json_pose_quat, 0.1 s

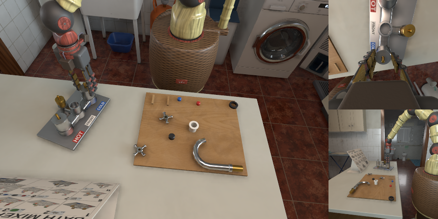R 437 -392 109, -1 1 -100, -19 -98 -1, 46. Camera 952 -96 686, -60 1 -80, -5 100 5
{"arm": {"position": [0.437, -0.392, 0.109], "rotation": [0.004, -0.995, 0.098, 0.004], "gripper": 0.046}}

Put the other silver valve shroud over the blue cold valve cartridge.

{"arm": {"gripper": 0.057}}
